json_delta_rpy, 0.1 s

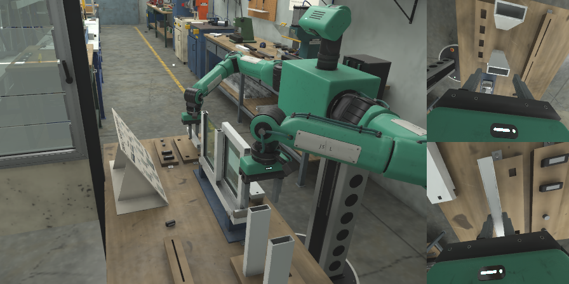R 445 -424 886, 0 0 -100, 100 0 0, 21. L 473 394 1080, 0 0 -100, 100 0 0, 72. Base. Camera 801 1012 1577, -27 -86 -44, -96 29 2

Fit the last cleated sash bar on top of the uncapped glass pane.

{"right": {"position": {"x": 8.6, "y": 15.7, "z": 14.3}, "grip": 0.11}}
